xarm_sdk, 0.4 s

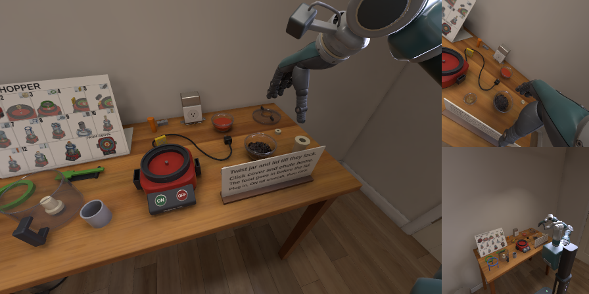R 474 -217 290, 1 0 -100, 98 17 1, 96, tips 15 -12 123, 21 106 124, 4 106 125, -13 107 122, -28 104 102. Base. Camera 135 -17 484, 74 -11 -67, -15 -99 0
arm.set_servo_cartesian([473.6, -217.3, 289.5, 179.6, -0.2, 100.0])
arm.set_gripper_position(850)
arm.move_thumb(15.0, -12.1, 123.1)
arm.move_index(21.1, 105.7, 124.2)
arm.move_middle(4.0, 106.4, 125.3)
arm.move_ring(-12.5, 106.8, 121.6)
arm.move_little(-28.2, 104.4, 102.2)
base.move(0.0, 0.0, 0.0)

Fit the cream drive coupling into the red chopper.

arm.set_servo_cartesian([474.1, -217.6, 289.3, 179.6, -0.2, 100.0])
arm.move_thumb(14.9, -12.0, 123.1)
arm.move_index(21.1, 105.6, 124.3)
arm.move_middle(3.9, 106.3, 125.3)
arm.move_ring(-12.6, 106.7, 121.6)
arm.move_little(-28.2, 104.3, 102.2)
base.move(42.4, -80.2, 3.5)
